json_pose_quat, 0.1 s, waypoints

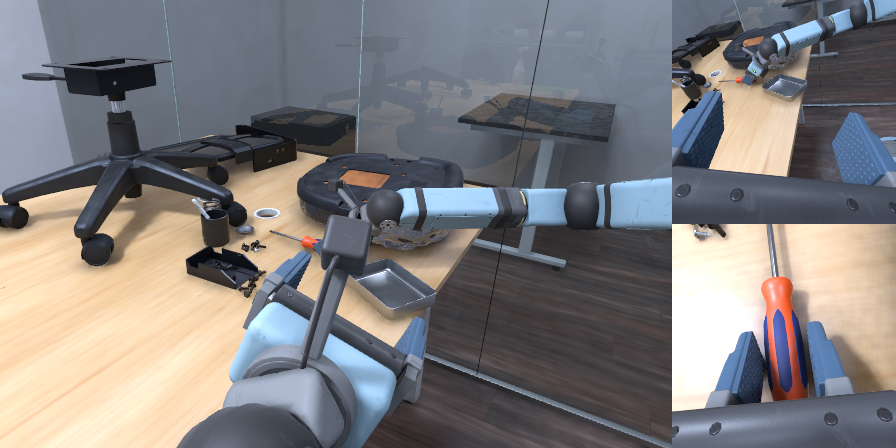R 799 -320 22, 74 0 -67, 0 -100 0, 39. L 481 180 274, 21 -97 -7, -91 -17 -38, 94. Camera 338 455 492, 45 -79 -42, -86 -50 2
{"right": {"position": [0.799, -0.320, 0.022], "rotation": [0.000, -0.914, 0.000, -0.407], "gripper": 0.039}, "left": {"position": [0.481, 0.180, 0.274], "rotation": [0.317, 0.471, -0.560, 0.604], "gripper": 0.094}}

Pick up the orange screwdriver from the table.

{"right": {"position": [0.799, -0.320, 0.020], "rotation": [0.003, -0.916, -0.004, -0.402], "gripper": 0.000}}
